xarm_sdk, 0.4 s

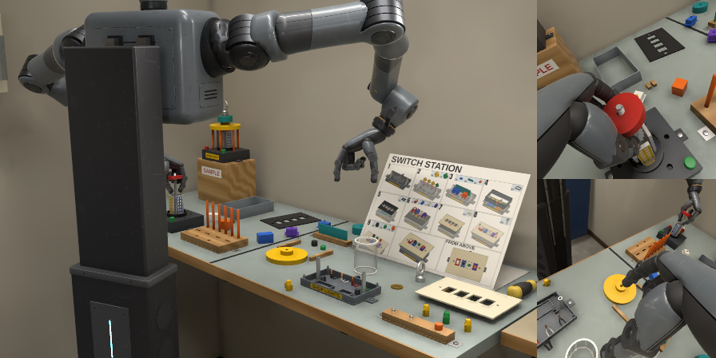R 354 -393 243, -32 -5 -95, 0 100 -5, 53, tips 17 -1 124, 28 94 125, 6 44 75, -13 40 66. L 487 254 122, -20 -25 -95, -87 49 5, 5, tips 18 -32 122, 25 -62 123, 6 -45 64, -14 -43 57. Base. Camera -1152 -834 581, 89 41 -21, 42 -91 -1
right.set_servo_cartesian([353.6, -393.2, 242.6, -176.7, -18.4, 178.9])
right.set_gripper_position(474)
right.move_thumb(16.9, -1.1, 123.7)
right.move_index(27.9, 93.8, 125.2)
right.move_middle(5.6, 43.9, 75.0)
right.move_ring(-13.1, 40.3, 66.4)
left.set_servo_cartesian([486.7, 254.4, 121.8, 176.7, -18.6, -118.2])
left.set_gripper_position(44)
left.move_thumb(17.6, -32.1, 121.9)
left.move_index(24.9, -62.4, 123.0)
left.move_middle(5.6, -44.6, 63.9)
left.move_ring(-13.6, -42.9, 56.9)
base.move(0.0, 0.0, 0.0)

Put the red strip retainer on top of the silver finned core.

right.set_servo_cartesian([352.9, -393.8, 242.8, -176.8, -18.3, 178.9])
right.move_thumb(17.0, -1.3, 123.7)
right.move_index(27.7, 94.1, 125.2)
right.move_middle(5.6, 44.0, 75.0)
right.move_ring(-13.2, 40.3, 66.5)
left.set_servo_cartesian([486.5, 254.0, 119.7, 176.7, -18.5, -118.1])
left.set_gripper_position(0)
left.move_thumb(17.6, -38.5, 120.4)
left.move_index(23.9, -55.9, 121.5)
left.move_ring(-13.6, -42.3, 57.6)
